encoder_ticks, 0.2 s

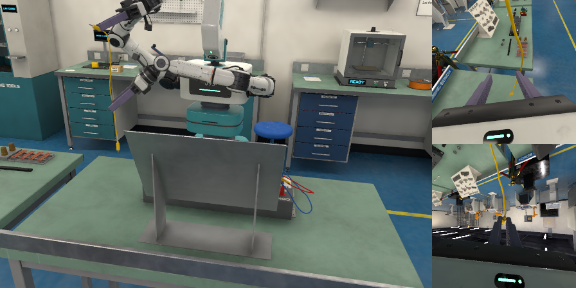R joints 147 42 -91 96 -113 103 -107, 508 -308 608, 84 -41 -35, 48 86 15, 12. L joints 105 -9 -82 68 -89 52 15, 485 -298 311, 28 -71 -64, -93 -37 1, 69. Torso joints 360. Base. Camera 1675 448 725, -89 -24 -39, -27 96 3
3721,2524,1017,3140,764,3221,830,12,3248,1943,1116,2825,1039,2636,2216,69,360,0,0,2048

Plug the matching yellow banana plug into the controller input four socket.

3721,2524,1017,3140,764,3221,830,0,3248,1943,1101,2862,1016,2622,2262,29,360,0,0,2048
